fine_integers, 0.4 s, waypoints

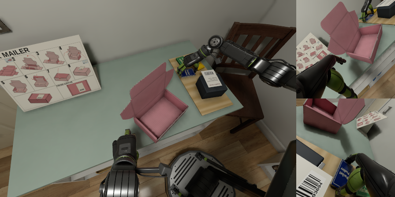R 562 -331 824, 1 -1 -100, 57 82 0, 86, tips 15 -4 124, 23 97 125, 6 97 125, -10 40 66, -21 39 59. L 440 218 936, 0 0 -100, -81 58 0, 96, tips 15 13 123, 24 -104 125, 6 -106 126, -10 -40 66, -22 -39 60. Base. Camera 344 233 1471, 35 -35 -87, -71 -71 0
56241,-33129,82389,9317,29888,-66,8595,1489,-392,12415,2330,9668,12507,612,9738,12508,-982,3982,6594,-2124,3898,5914,43999,21760,93561,14334,-27915,34,9600,1535,1260,12290,2372,-10364,12502,630,-10645,12582,-969,-3996,6603,-2159,-3933,5969,0,0,0

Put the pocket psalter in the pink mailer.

56243,-33168,83369,9320,29889,-57,6922,1589,2908,12415,2251,7868,12609,617,8123,12410,-974,3968,6069,-2019,3938,5491,44014,21753,93556,14334,-27915,34,9600,1542,1259,12296,2364,-10549,12459,638,-10666,12578,-975,-3997,6651,-2146,-3934,5963,1,25,2
